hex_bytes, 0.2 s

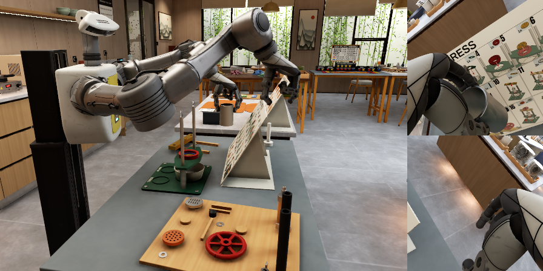R 222 161 866, 0 100 1, 95 0 31, 36, tips 13 15 126, 16 86 128, 7 47 80, -11 44 71. L 92 249 1200, 0 100 0, -100 0 -1, 48, tips 13 -18 134, 26 -82 135, 7 -83 135, -11 -47 60. Base. Camera 492, 0 29 96, 100 1 0

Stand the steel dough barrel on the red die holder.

800800800800800800A6F800800800800800800800800800800800800A438AE7FB810803892AC7800800800800800800800800800800800800800800800
